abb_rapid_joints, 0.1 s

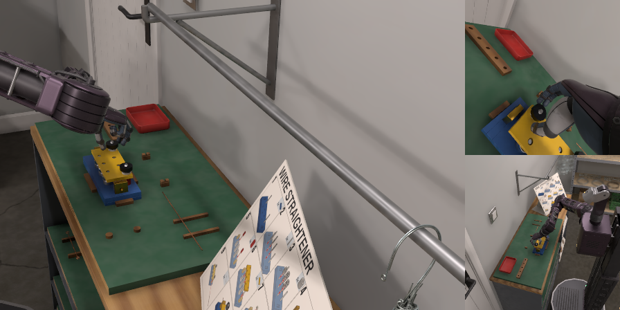R joints 71 50 -101 131 26 -75 87, 420 -111 86, 0 0 -100, 99 10 0, 35, tips 9 16 104, 21 61 105, 6 66 105, -8 34 50, -18 34 45. Torso joints 674. Base. Camera -46 -1505 841, 44 76 -47, 87 -48 3
MoveAbsJ [70.8,50.5,-100.8,131.4,25.7,-75.1,87.2], vmax, fine, tool0;
g_MoveTo 35.1;
Set_thumb [9.1,15.7,104.1];
Set_index [21.3,61.0,105.0];
Set_middle [6.1,65.7,105.3];
Set_ring [-8.0,34.0,49.8];
Set_little [-18.4,34.4,45.1];
Set_torso [674.4];
Set_base [0.0,0.0,0.0];

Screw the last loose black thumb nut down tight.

MoveAbsJ [70.8,50.4,-100.8,131.4,25.8,-75.1,87.2], vmax, fine, tool0;
g_MoveTo 38.9;
Set_thumb [12.1,13.7,104.1];
Set_index [20.3,65.0,105.0];
Set_middle [5.1,63.9,105.2];
Set_ring [-8.0,34.7,53.1];
Set_little [-17.4,33.4,48.5];
Set_base [0.0,0.1,0.0];
